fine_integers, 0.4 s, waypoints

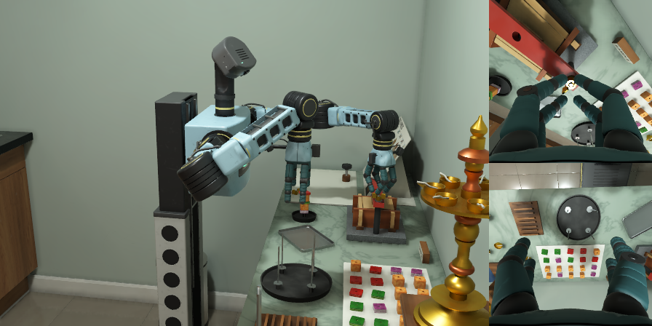R 319 -329 294, 0 0 -100, 0 100 0, 112, tips 19 -66 131, 19 66 131, -19 66 131, -19 -66 131. L 547 51 182, 0 0 -100, 66 -75 0, 8, tips 19 13 131, 19 -12 131, -19 -12 131, -19 12 131. Base. Camera 441 -1689 776, -18 94 -29, 98 19 0
31947,-32862,29412,-6,-31395,-26,11170,1858,-6588,13115,1857,6571,13121,-1857,6571,13121,-1857,-6572,13120,54688,5085,18208,29354,11173,-3,848,1856,1272,13068,1857,-1196,13061,-1857,-1232,13121,-1857,1232,13095,0,0,0

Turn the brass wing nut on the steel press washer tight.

31957,-32848,29418,-4,-31397,-12,11170,1858,-6583,13117,1857,6567,13123,-1857,6567,13123,-1857,-6567,13123,54756,5099,16716,25474,18398,-4,845,1835,1299,13090,1857,-1118,13052,-1857,-1218,13041,-1857,1240,13091,-3,8,-1
